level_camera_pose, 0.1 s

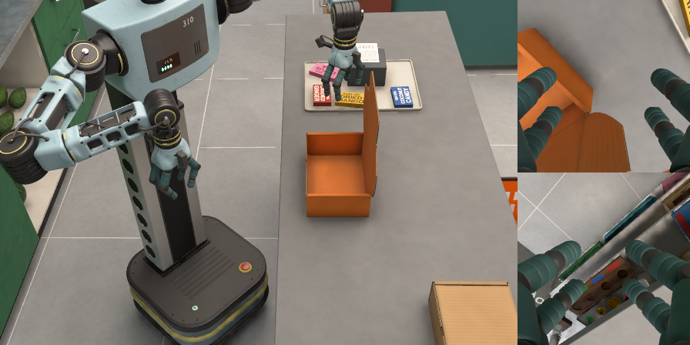R -246 1010 1045, 0 100 0, 71 0 70, 34, tips 19 -25 131, 19 25 131, -19 25 131, -19 -25 131. L 176 1027 1427, 0 100 0, 67 0 75, 73, tips 19 44 131, 19 -45 131, -19 -45 131, -19 45 131. Base. Camera 2070, -4 68 73, 100 5 0
R438753511500600500571500570034t500500500i500500500m500500500r500500500 L544757607500600500567500575073t500500500i500500500m500500500r500500500 B500500500

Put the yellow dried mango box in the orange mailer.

R438752511500600500571500570034i500500499m500501499 L548763623500600500551500586073
